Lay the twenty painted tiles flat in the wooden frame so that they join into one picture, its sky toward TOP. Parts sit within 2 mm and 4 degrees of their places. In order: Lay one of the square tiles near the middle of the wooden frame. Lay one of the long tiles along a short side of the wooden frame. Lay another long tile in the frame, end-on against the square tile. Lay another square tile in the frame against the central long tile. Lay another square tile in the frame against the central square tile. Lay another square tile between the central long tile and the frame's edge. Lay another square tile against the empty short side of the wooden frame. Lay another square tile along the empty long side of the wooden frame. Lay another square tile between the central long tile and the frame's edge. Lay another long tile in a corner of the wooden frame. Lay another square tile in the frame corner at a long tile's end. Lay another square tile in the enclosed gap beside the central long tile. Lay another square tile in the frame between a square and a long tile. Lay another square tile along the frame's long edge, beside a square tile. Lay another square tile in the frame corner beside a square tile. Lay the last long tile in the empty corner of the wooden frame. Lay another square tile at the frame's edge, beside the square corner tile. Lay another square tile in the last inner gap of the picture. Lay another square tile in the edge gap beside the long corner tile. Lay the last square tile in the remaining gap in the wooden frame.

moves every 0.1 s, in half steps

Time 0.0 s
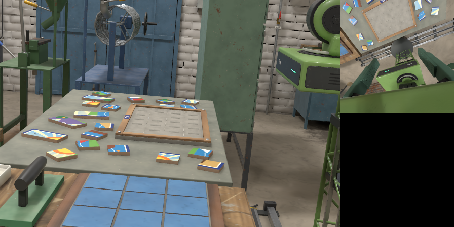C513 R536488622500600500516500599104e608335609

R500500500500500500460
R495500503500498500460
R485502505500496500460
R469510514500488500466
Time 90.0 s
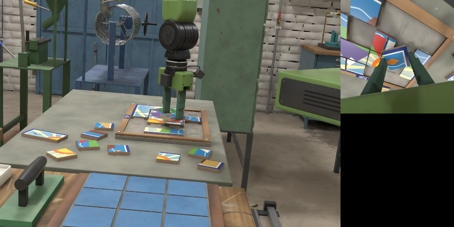C513 R507591603500600500561500421054e509412600

R551504440500564500500
R557506433500572500500
R553510440499566498500
R541512452499552498500
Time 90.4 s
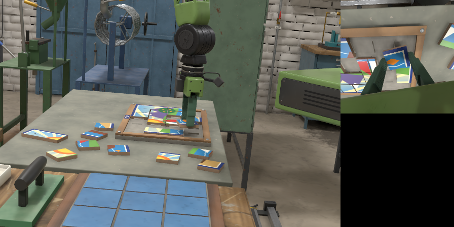C513 R519593589500600500513500401054e506415599

R526510470500532500500
R513508485500516500500
hold
R501502497500502500500
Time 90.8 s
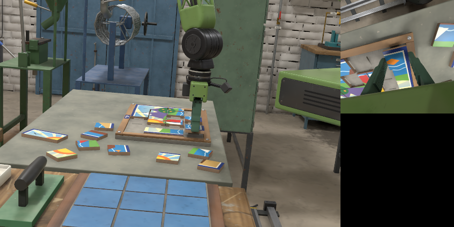C513 R523595584500600500497500400054e504418600

hold
hold
R498506501
R498514501
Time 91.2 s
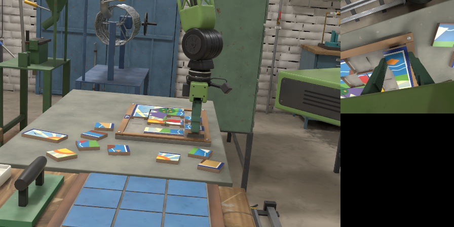C513 R523595584500600500496500400054e503419600

R500518500
R500516500
R500512500
R500508500
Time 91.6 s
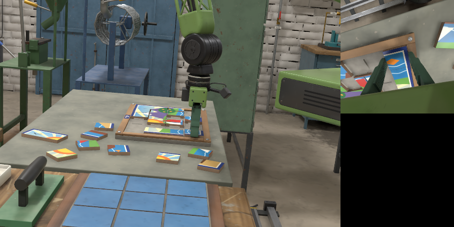C513 R523599584500600500497500400054e502423601

hold
hold
R500500500500500500510
R500502500500500500506
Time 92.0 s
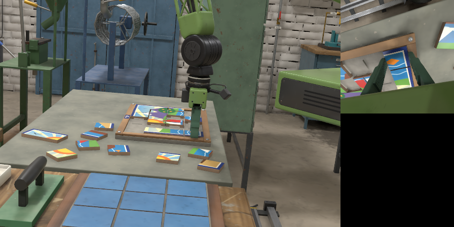C513 R523599584500600500497500400057e501423601

hold
R500500500
hold
R500492500
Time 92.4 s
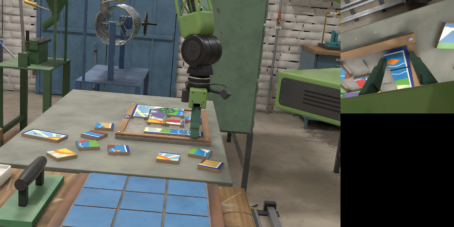C513 R523599584500600500497500400060e501423601

R500482500
R498470505
R496462515
R487464542500498500500
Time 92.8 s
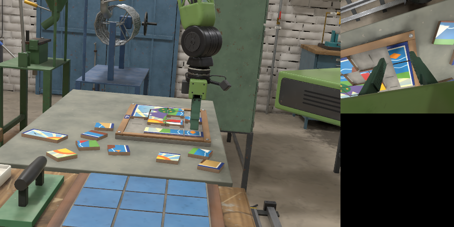C513 R522592587500600500497500400060e505416600

R478474570500494500500
R468486601500492500500
R462496622500492500500
R458500632500492500500
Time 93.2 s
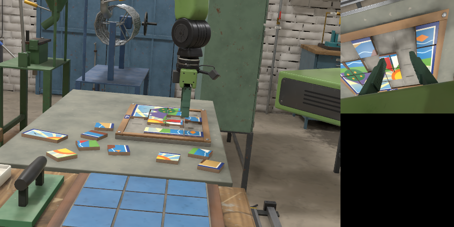C513 R514590610500600500502500400060e516411606

R458500631500490500500
R458500631501490502500
R458500631501490502500
R460500627500490500500
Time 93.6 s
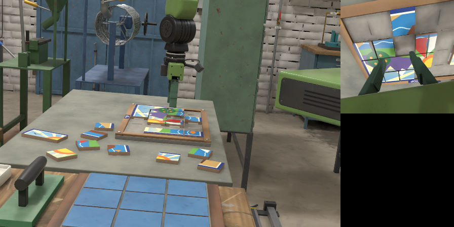C513 R505589638500600499510499401060e523413616

R462500617502492499500
R468502597503494501500
R476500571501494502500
R487500544
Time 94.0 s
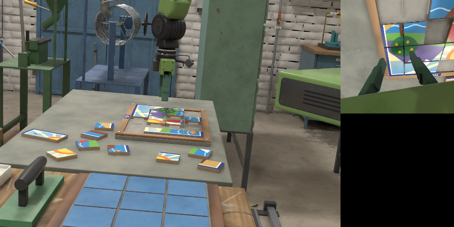C513 R498589657500600499515499401060e526419623

R494500520
R496500506
hold
hold
hold
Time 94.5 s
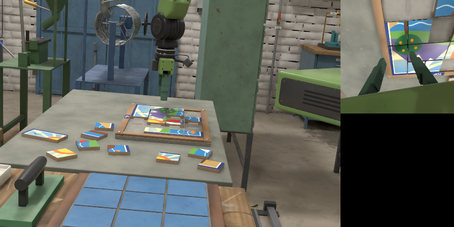C513 R498589658500600499515499401060e526420624

B501500501
B502499503
R498502501 B504497507
B506495510
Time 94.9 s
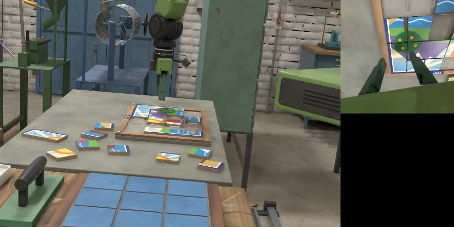C513 R495589658500600500516500401060e525420624

B507493514
B509491517
B512489520
B514487524
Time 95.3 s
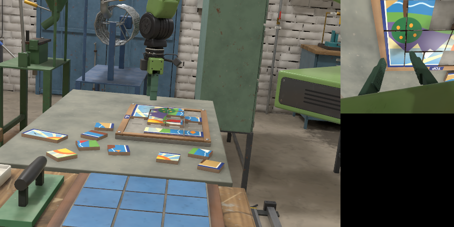C513 R487590657500600500522500402060e519420624

R500500500 B515485527
B517483530
B519480533
B520477536
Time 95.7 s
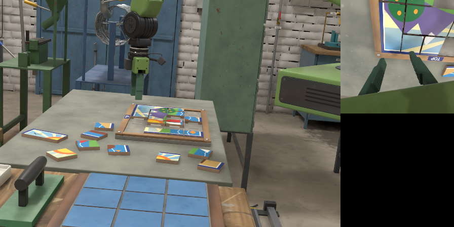C513 R474589653500600500531500405060e509420624

B522474539
B524471542
B525468544
B525464546
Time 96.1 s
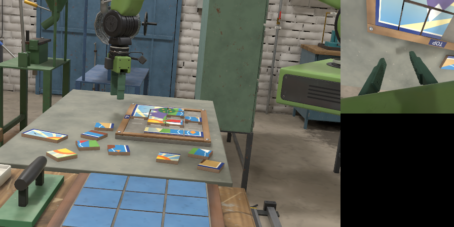C513 R458589649500600500543500410060e496420624

B525461549
B526457552
B526453553
B525450555
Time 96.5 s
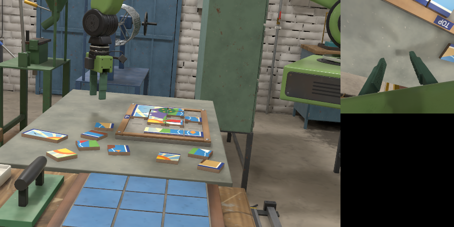C513 R442589643500600500556500417060e484420624

B524446557
B523443558
B522440559
B519437560
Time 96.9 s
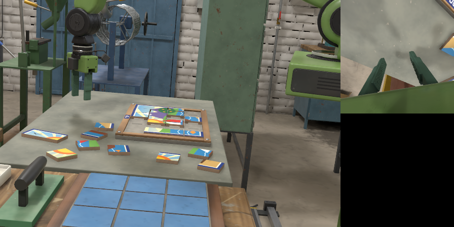C513 R430589635500600500570500429060e475420623

B516434562
B514432563
B511430563
B507429563
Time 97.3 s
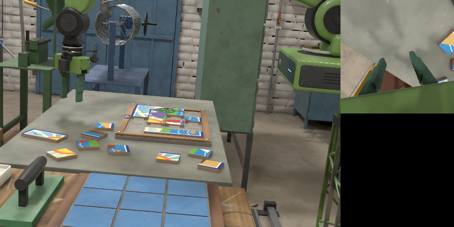C513 R425590626500600500582499443060e470420623

B504428563
B501428563
B497429563
B494430563
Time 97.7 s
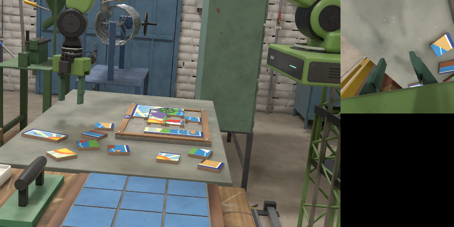C513 R426589618500600500591499458060e471420623

B491431563
B487433562
B485436560
B483439559
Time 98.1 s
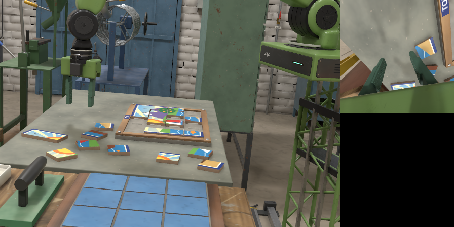C513 R436589608500600500598500478060e478420622

B480442558
B479445556
B478448554
B476452553
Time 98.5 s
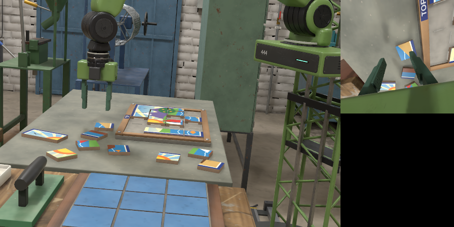C513 R451590601501600500600499495060e489420622

B476456551
B477460549
B477464546
B477467544
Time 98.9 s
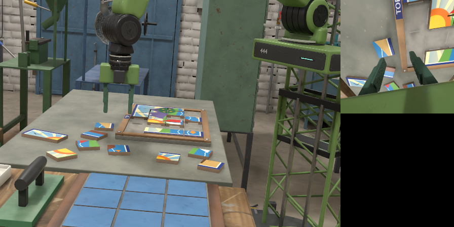C513 R468589595500600500600500509060e503420622

B477471541
B478474538
B481477535
B482480533
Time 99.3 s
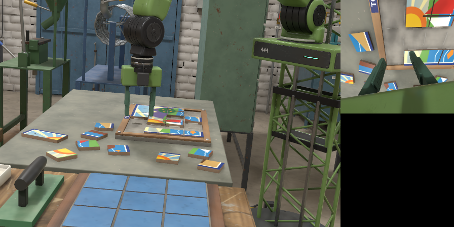C513 R483589591500600500598500521060e515420621

B483483529
B485485526
B487487523
B489490520
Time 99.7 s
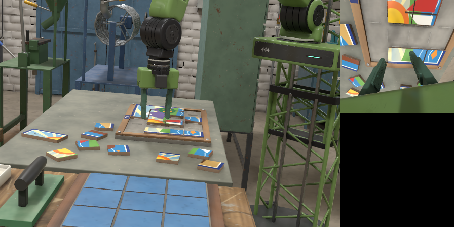C513 R495589588500600500596500528060e525420621

B491492517
B493493513
B494495509
B496498506
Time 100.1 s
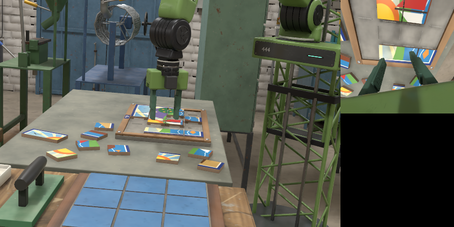C513 R501589587500600500595500532060e530420621

hold
hold
hold
hold
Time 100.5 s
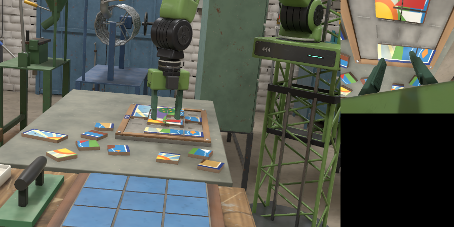C513 R501589587500600500595500532060e531420621

hold
R494500496
R483500488
R459504473
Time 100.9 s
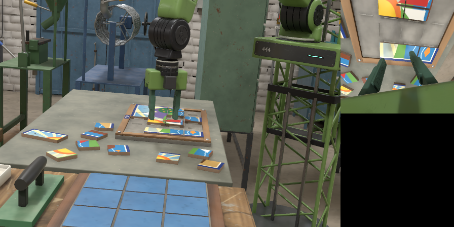C513 R500589585500600500595500532060e530420621

R435508456
R413510442
R402512433500498500500
R400512432
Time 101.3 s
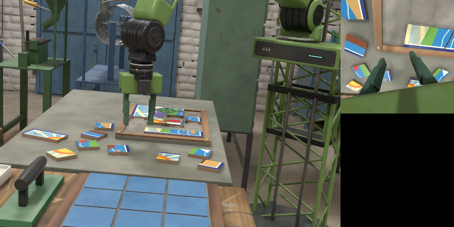C513 R480592572501600500595499533060e524431619

R403514435
R410514441
R416516444
R425516449499498503500
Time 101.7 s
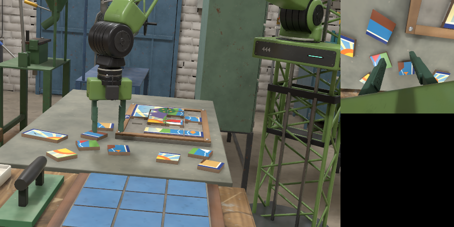C513 R461594559501600501594499533060e517446616

R435516456
R452514468
R467512478
R483506488
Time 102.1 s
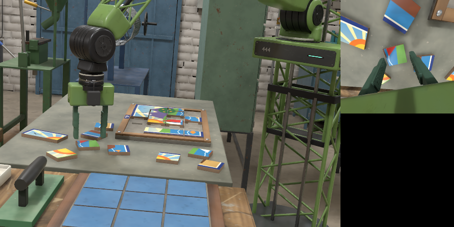C513 R451597552500600501594499533060e513458615

R493504494
hold
hold
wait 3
R501500502
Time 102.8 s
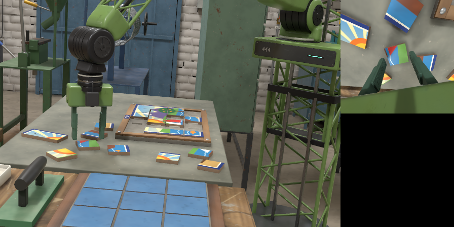C513 R451597552500600500594500533060e513459614

hold
hold
hold
R500508500500500500508
R501514502
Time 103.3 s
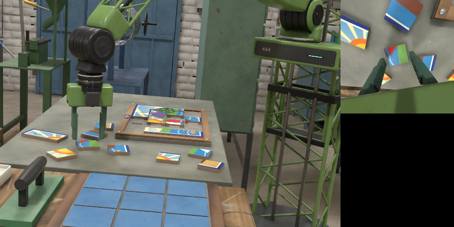C513 R451598552500600500594500533062e512459614

R499518503
R498516501
R500514500
R502510499
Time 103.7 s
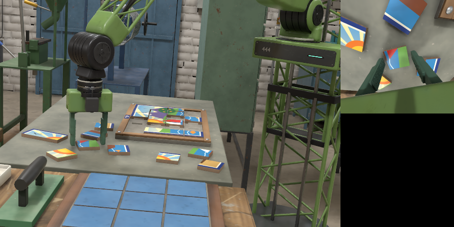C513 R451602552500600500594500533068e512462614

hold
hold
hold
R500500500500500500475
hold
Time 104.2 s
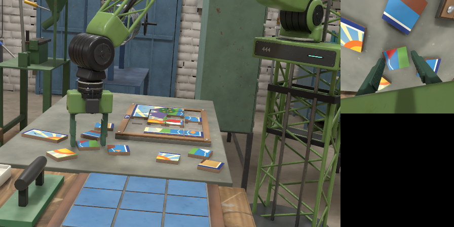C513 R451602552500600500594500533066e512462614

hold
hold
hold
hold
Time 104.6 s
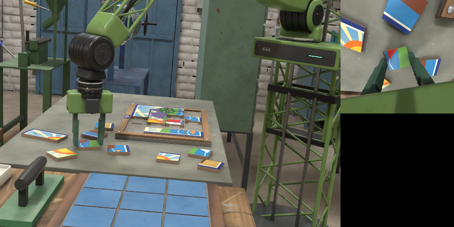C513 R451602552500600500594500533054e512462614

R500494500
R500484500
R501472502500498500500
R503460505500494500500
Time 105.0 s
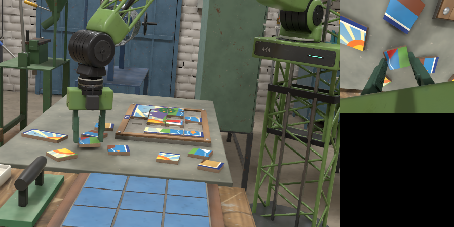C513 R451599552500600500594500534054e512460614

R514458520500482500500
R531464538500460500500
R546476556499442498500
R554488567501430497500
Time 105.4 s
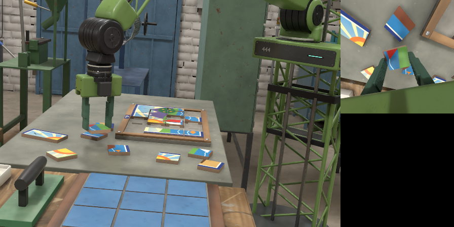C513 R457592560500600500581500558054e515446618

R557498575502424499500
R560500576500422500500
R560498576500420500500
R560498576502420499500
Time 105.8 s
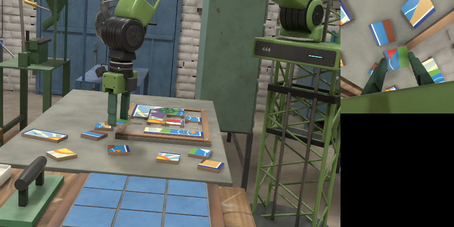C513 R470591576500600499535501594054e517433623

R560500576502420499500
R560500576502420499500
R558498577502420499500
R559500578502420499500
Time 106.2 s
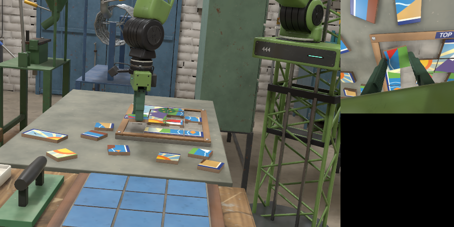C513 R483591593500600500476500597054e519424628

R558500577501420497500
R560500576501420497500
R560500576500420500500
R560502576500420500500
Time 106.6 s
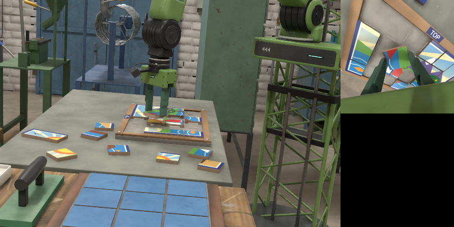C513 R495591610500600500425500566054e520417633

R559506574502422499500
R554508567502428499500
R549510561500436500500
R535510546500452500500
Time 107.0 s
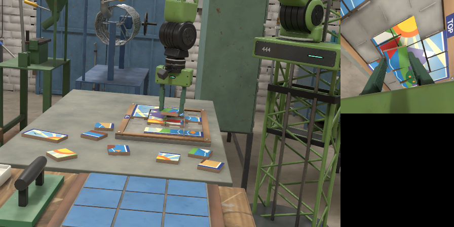C513 R507593625499600500401499517054e519415636

R521510526501472497500
R510506511502488499500
R504502503500496500500
R500500500
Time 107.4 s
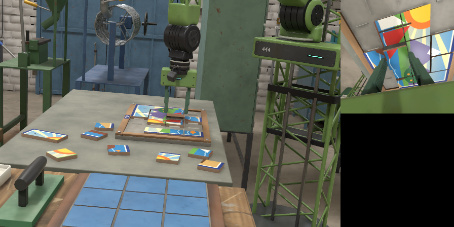C513 R510594629500600500400500504054e518416636

hold
hold
hold
R499506498
R500512496
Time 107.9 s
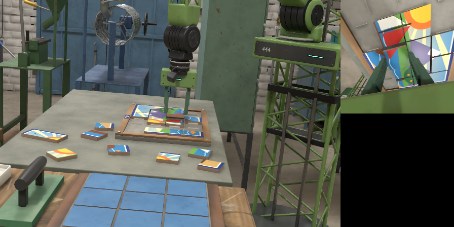C513 R510595629500600500400500504054e518417636

R501514497
R500512500
R498510501
R500508500
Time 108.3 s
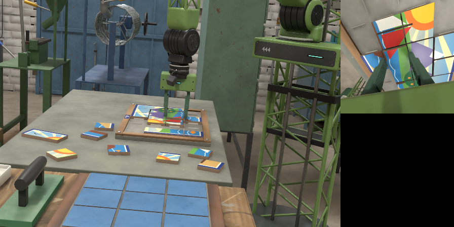C513 R510598628500600500400500504054e517419635

hold
hold
hold
R500500500500500500510
R500500500500500500506
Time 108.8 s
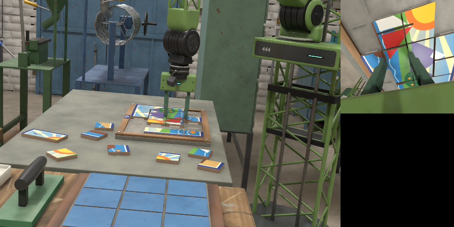C513 R510598628500600500400500504055e517420635

hold
hold
R500500500
R500496500
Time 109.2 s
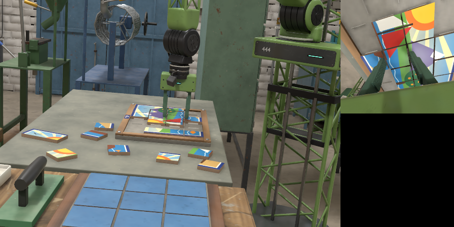C513 R510598628500600500400500504060e517419635

R499490498
R497482495500502500500
R489478485500504500500
R471480463500508500500
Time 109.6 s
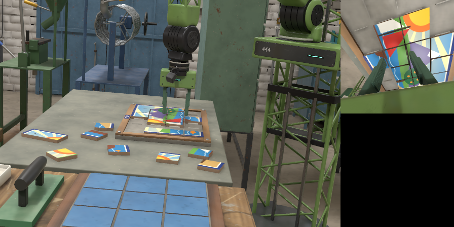C513 R509595627500600500400500505060e519416636

R453484438500514500500
R438492414500520500500
R426498400500522500500
R422500395500524500500
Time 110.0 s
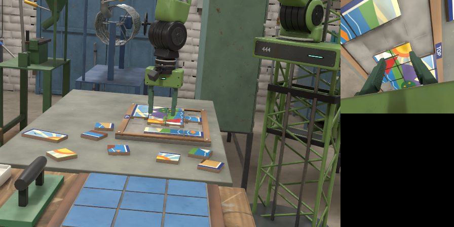C513 R496592609500600500402500519060e520418632

R422500395500524500500
R421500393498524501500
R421502393498524501500
R421502393499524503500
